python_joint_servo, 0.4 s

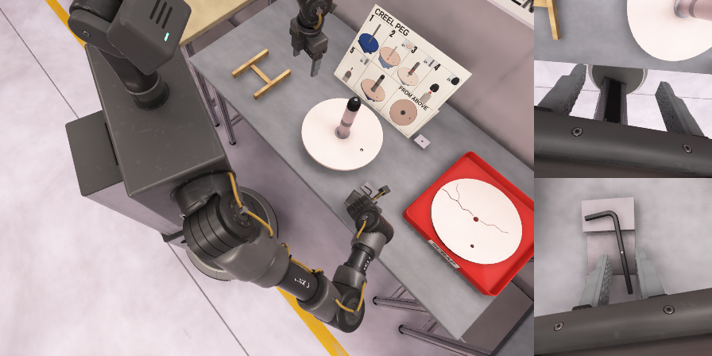R joints 31 42 -51 95 -48 -39 76, 531 -263 27, 41 22 -88, 44 -90 -1, 28. L joints 133 13 -131 117 -45 25 -163, 460 135 371, 0 0 -100, 14 -99 0, 80. Torso joints 918. Base. Camera 124 -399 1086, 11 33 -94, 91 -41 -3
right.servo_j([0.534, 0.733, -0.896, 1.652, -0.835, -0.674, 1.323])
right.gripper.move(0.028)
left.servo_j([2.323, 0.220, -2.292, 2.048, -0.791, 0.435, -2.839])
left.gripper.move(0.080)
torso.move(0.918)
base.move(0.000, 0.000, 0.000)

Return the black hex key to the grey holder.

right.servo_j([0.490, 0.857, -0.834, 1.882, -0.850, -0.685, 1.421])
right.gripper.move(0.080)
